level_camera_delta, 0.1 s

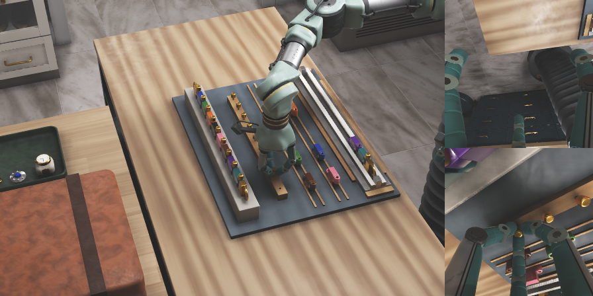R 103 1201 1236, 0 100 0, 67 0 74, 7, tips 0 -12 146, 10 5 146, -11 6 146. L 462 961 956, 0 100 0, -64 0 77, 142, tips 0 82 147, 71 -41 147, -71 -41 147. Base. Camera 2136, -1 67 74, 100 2 0

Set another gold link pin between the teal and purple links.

R501476500500500500493t500509495i488493492m513493492 L500500500500500500500 B500500500
